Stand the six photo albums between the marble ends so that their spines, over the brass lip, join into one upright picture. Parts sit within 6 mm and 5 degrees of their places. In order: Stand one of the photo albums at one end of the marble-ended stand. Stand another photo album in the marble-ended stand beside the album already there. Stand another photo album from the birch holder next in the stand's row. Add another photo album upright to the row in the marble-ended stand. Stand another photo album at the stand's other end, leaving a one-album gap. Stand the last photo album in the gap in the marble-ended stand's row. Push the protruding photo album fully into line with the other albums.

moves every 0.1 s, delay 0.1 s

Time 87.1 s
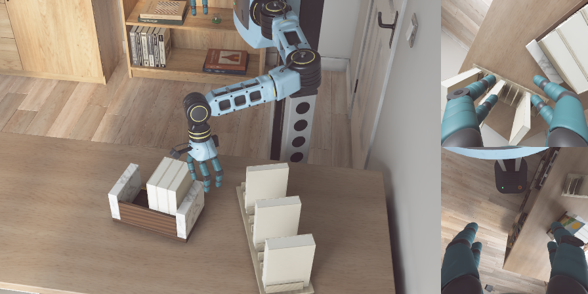C541 R481699661500600500523500403112t519434631i519566631m481566631r481434631e460658734 L492765522509598483453520586058t519537631i519463631m481463631r481536631e558698560

L552499461500510500500e526500508
L553499460500510500500e522501507
L553499460499510500500e518501506
L553499460499510500500e513500504
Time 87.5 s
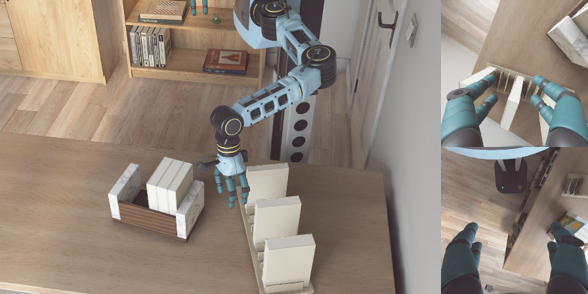C541 R481699661500600500523500403112t519434631i519566631m481566631r481434631e460658734 L513765506507598482465519592058t519537631i519463631m481463631r481536631e569697564

L553500461499510500500e508500503
L552500461500510500500e503501500
L552501461499510500500e498502499
L550502463499510500500e491503496
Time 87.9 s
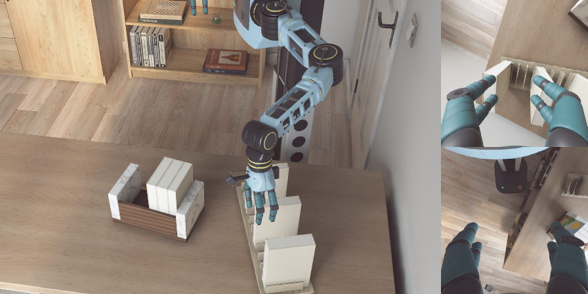C541 R481699662500600500523500403112t519434631i519566631m481566631r481434631e460658734 L531765492504598482477518596058t519537631i519463631m481463631r481536631e571698565

L543507468499508500500e485505495
L535511475499506500500
L521514484
R500500502 L511513492499502499500
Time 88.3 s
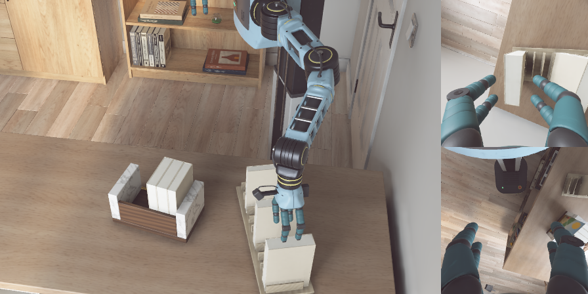C541 R481699661500600500523500403112t519434631i519566631m481566631r481434631e460658734 L545768481502598482485518597058t519537631i519463631m481463631r481536631e566699563

hold
L501503501
hold
hold
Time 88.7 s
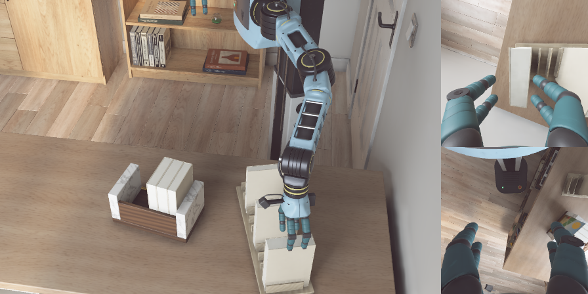C541 R480699662500600500523500403112t519434631i519566631m481566631r481434631e460658734 L546771479502598482487519597058t519537631i519463631m481463631r481536631e565700562

hold
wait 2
L499499502
hold
hold
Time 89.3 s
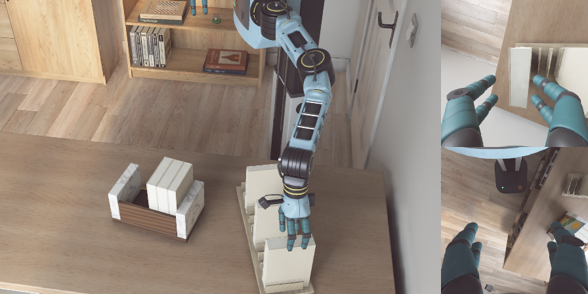C541 R481699662500600500523500403112t519434631i519566631m481566631r481434631e460658734 L546771479502598481487519597058t519537631i519463631m481463631r481536631e564700562

hold
L499506505
L498513507
L498519506
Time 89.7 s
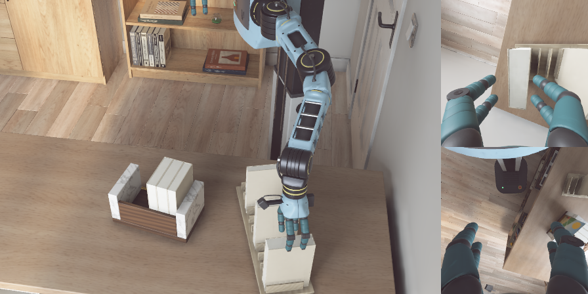C541 R481699662500600500523500403112t519434631i519566631m481566631r481434631e460658734 L546774480503598481487519597058t519537631i519463631m481463631r481536631e565700562

L499520504
L500516502
L501510502
L501504502
